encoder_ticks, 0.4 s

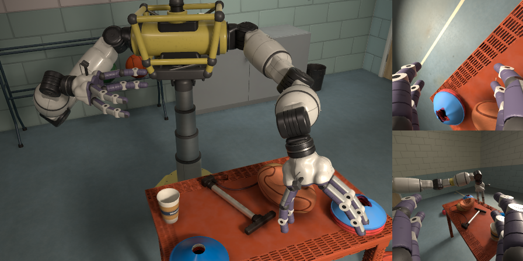R joints 39 37 -19 112 -67 61 -124, 662 -119 1126, 11 99 -7, 99 -12 -9, 202, tips 29 -117 235, 29 116 235, -29 116 235, -29 -116 235. L joints 77 24 -57 46 -140 87 -104, 1054 533 837, 32 29 -90, -41 -82 -41, 202, tips 29 117 235, 29 -117 235, -29 -117 235, -29 117 234. Torso joints 545. Camera 1855 217 1639, -86 -7 -50, -6 100 -4
2492,2470,1835,3320,1287,2745,633,202,29,-117,235,29,116,235,-29,116,235,-29,-116,235,2924,2319,1396,2573,459,3036,869,202,29,117,235,29,-117,235,-29,-117,235,-29,117,234,545

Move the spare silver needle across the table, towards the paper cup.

2492,2469,1835,3319,1287,2745,632,202,29,-117,235,29,116,235,-29,116,235,-29,-116,235,2885,2363,1402,2753,488,3065,914,202,29,117,235,29,-117,234,-29,-117,234,-29,117,234,545
